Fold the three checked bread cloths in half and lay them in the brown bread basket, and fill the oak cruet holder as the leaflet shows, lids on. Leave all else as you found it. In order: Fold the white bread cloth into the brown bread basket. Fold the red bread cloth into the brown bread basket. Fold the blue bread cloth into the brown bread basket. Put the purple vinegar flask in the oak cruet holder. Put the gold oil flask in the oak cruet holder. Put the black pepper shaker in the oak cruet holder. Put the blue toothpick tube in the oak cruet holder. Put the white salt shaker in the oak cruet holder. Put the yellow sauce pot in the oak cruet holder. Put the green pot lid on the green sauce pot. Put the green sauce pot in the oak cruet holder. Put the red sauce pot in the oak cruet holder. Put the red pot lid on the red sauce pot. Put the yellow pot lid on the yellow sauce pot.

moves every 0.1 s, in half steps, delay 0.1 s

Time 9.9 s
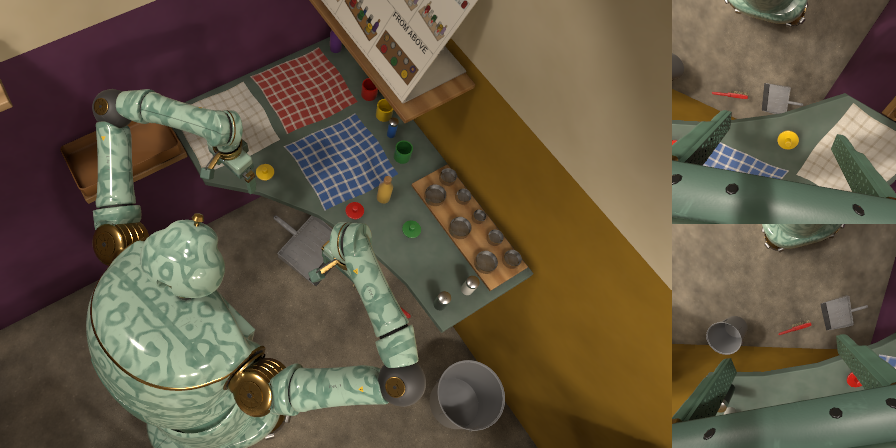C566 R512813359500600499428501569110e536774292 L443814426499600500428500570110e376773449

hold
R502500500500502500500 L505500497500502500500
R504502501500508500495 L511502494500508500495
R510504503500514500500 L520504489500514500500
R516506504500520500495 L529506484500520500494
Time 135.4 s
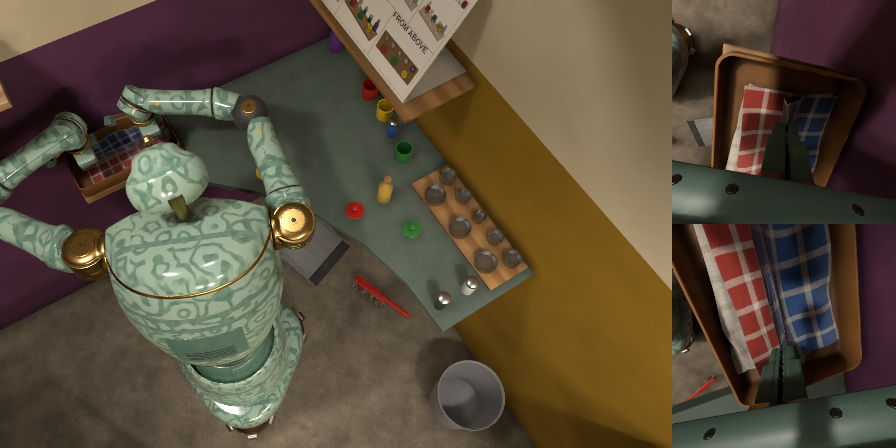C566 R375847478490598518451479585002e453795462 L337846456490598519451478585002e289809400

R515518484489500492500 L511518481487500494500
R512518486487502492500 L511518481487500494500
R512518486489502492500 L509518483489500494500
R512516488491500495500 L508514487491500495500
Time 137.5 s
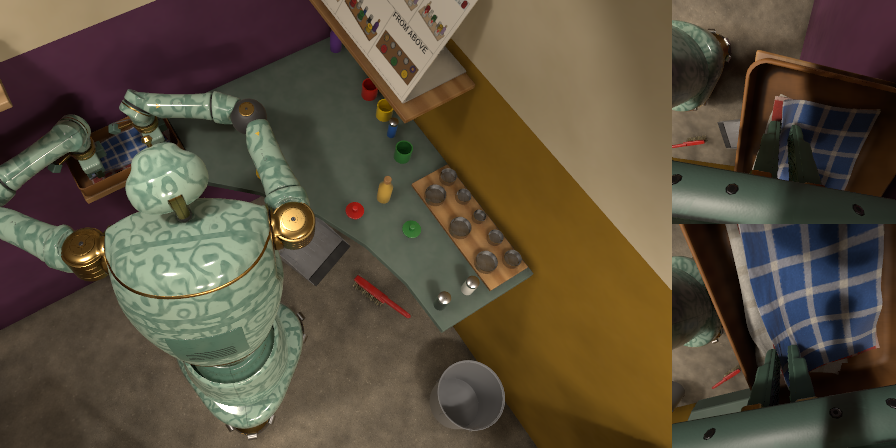C566 R378855472498600504450496587011e452798462 L341853451498600503450496587011e289811401

R502452502494502499504 L502454500494502497504
R512442502494506497500 L504442499494506497500
R522436501496512497507 L507432493496510497507
R532434501498518500500e530466503 L512430488498518500500
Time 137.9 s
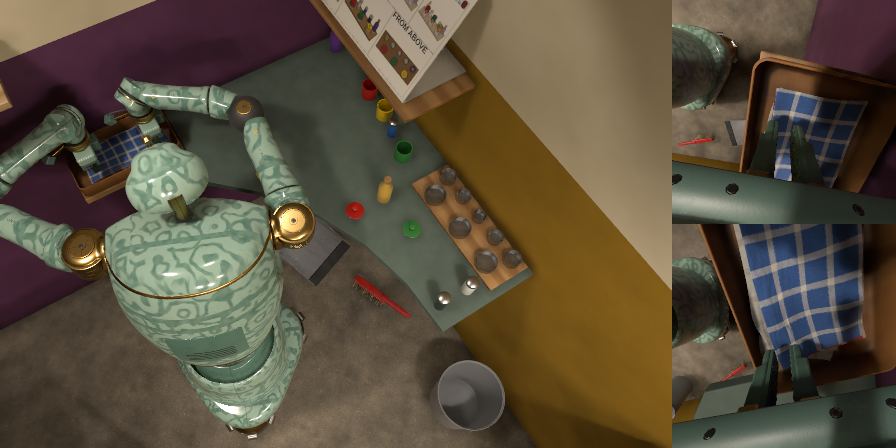C566 R379845473500600500451500587015e451792460 L341844451500600500452500587015e290806402

R540440500500522502503e541472508 L514436486500524502503
R542454502503526507500e550484514 L512450490501528504500
R536466503505528509500 L507462493503532505500e506472503
R532480505504530511500 L500476498503532507500e502476498
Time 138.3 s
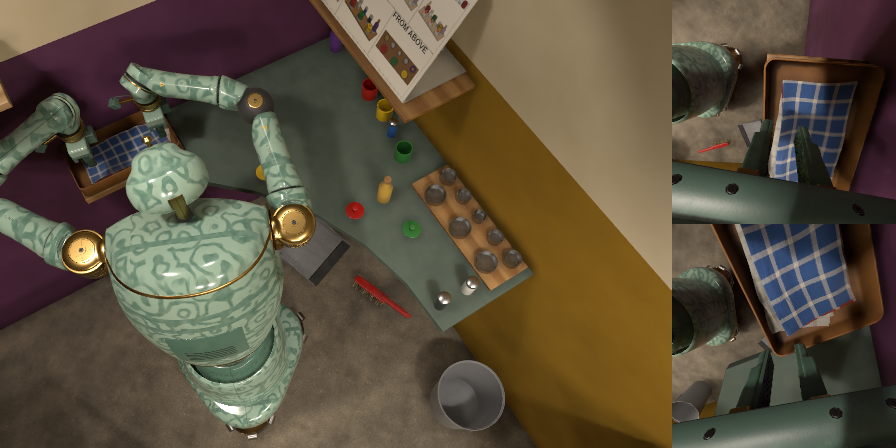C566 R387833473498600501466499594025e459786462 L343831449499600500466500594025e291799404

R527488506506530513503 L496486501505532509503e503476496
R523494508506528515500 L495494503505534509500e501486496
R523496510506528515500 L495496503505534509500
R521496507506528515500 L493496503507532509500e501492496
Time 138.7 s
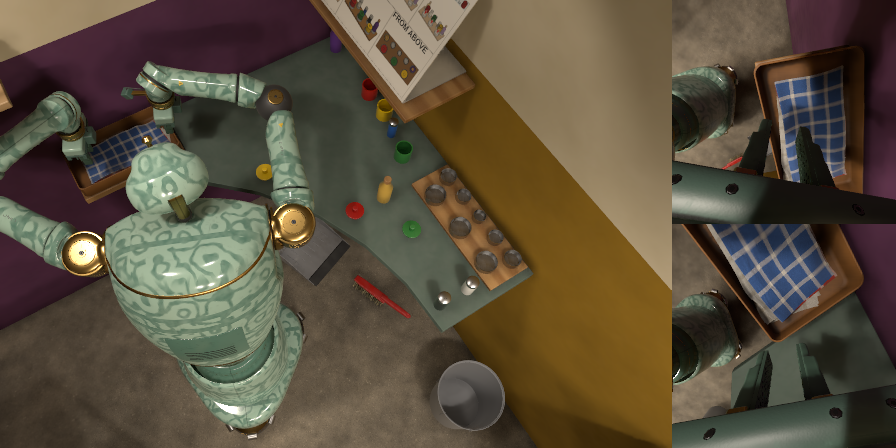C566 R392830475489599506487493599028e470788465 L343828449494600504491496599028e292794403

R521498507508528515500 L495496503506532511500
R523496510508528515500 L495496503506532511500
R523496510506528515503 L495496503505532509503
R523496510506528515500 L493498503505532509500e497500493
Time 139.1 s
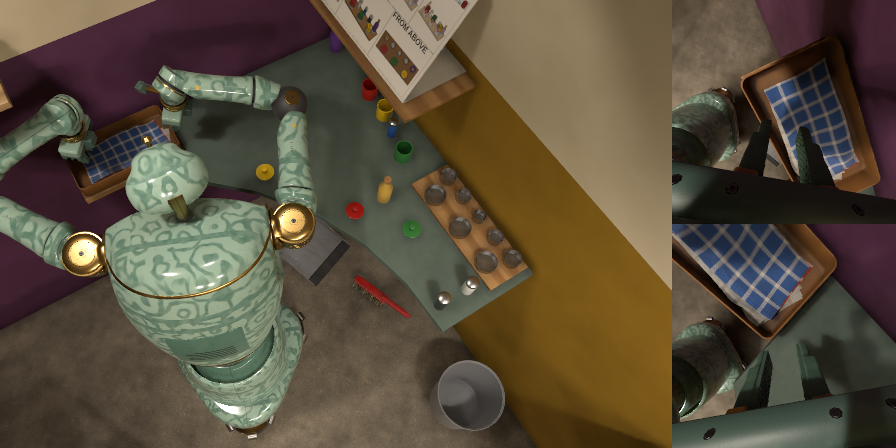C566 R397830477480597514509487599028e479791467 L342827450488599510515491598028e292794403

R523498510508528513503 L495498505505532509500
R523496508508528513500 L497496504507532509500
R523496508506528515500 L495496503507534509500
R523496510506528515500 L493496505504532511500
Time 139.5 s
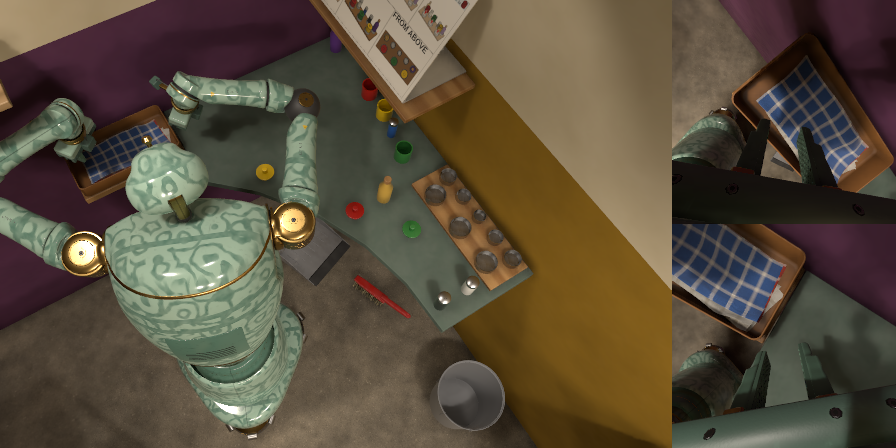C566 R402829479474593525531484594032e487794467 L341827451485597517539490592031e291795402

R523496510508528515500 L495498503504532511504
R525496510508528515500 L497498504505532509500
R525496508508528515504 L495496503505532509500
R525496510506528515500 L495496505507532509500
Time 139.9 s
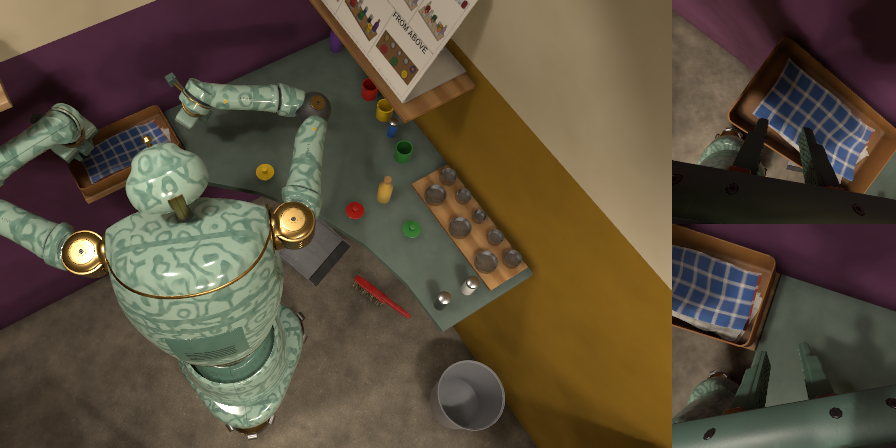C566 R407828481469588535552485584032e494797467 L340826452484596525561490579035e291797401

R525496510506528515500 L497496506507532509500
R525494510508530513500 L497496504505532509500
R525494510508530513500e518512499 L497496504505532509503
R525496508508528515500e519512497 L495496503507534509500
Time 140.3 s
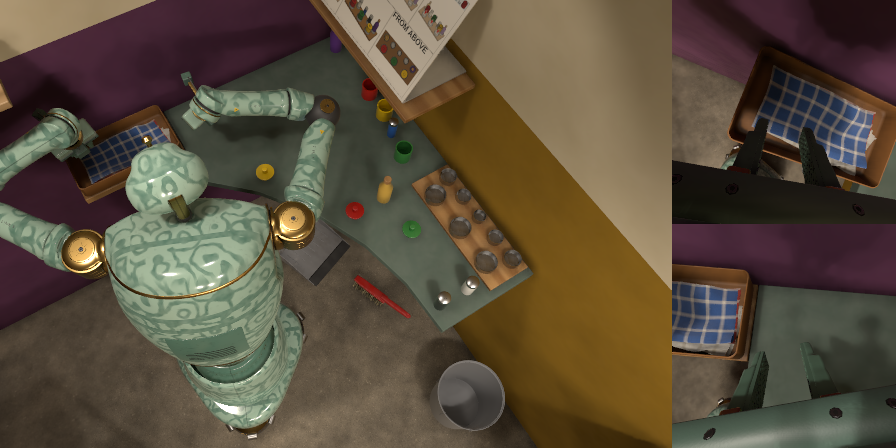C566 R412827484468583546570488570036e500799466 L339826453484593532578492562035e290800400

R525496510506528515503e525498494 L497498506507534509500
R525494508508528515500e522484491 L497496504504532511500
R525494508508528515500e522482491 L497496504504530511500
R523498508506524513500e518478491 L497496504505528509500
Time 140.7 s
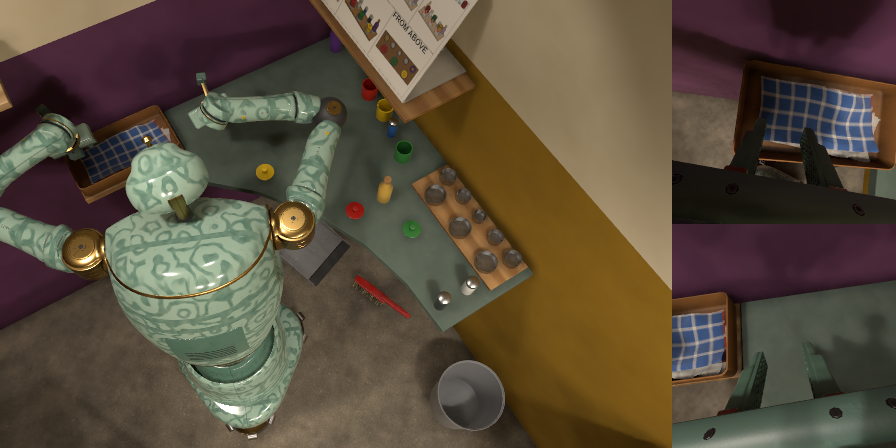C566 R417826486470576557584494553039e504799464 L338825454487591540591496540038e289804398

R521496507504520511500e516476490 L497498504505524507500
R516496504503516507500 L498498500503518505500
R512498504503512505500 L500498500502512502500
hold
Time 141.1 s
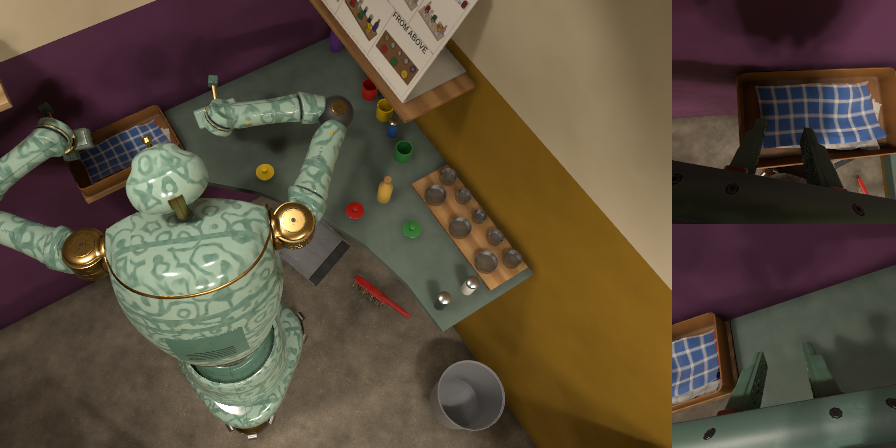C566 R422826487473572564592499539039e508795463 L337825455490589544597500523038e288807396

hold
R500498498 L500500498500500500500
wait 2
L500498500 B499500495
B498499487
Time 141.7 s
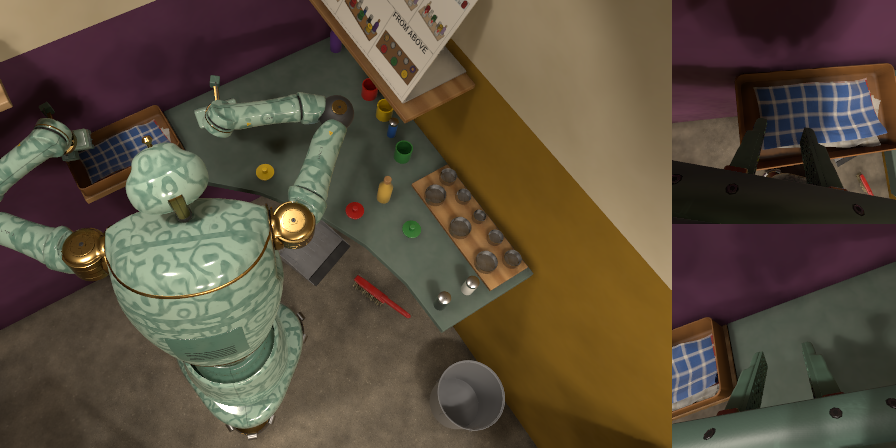C566 R422826488474571565593500537039e508795463 L338825455491589545598500521038e288808396

B497498477
L502498498 B495498467
B493497458
B492497450
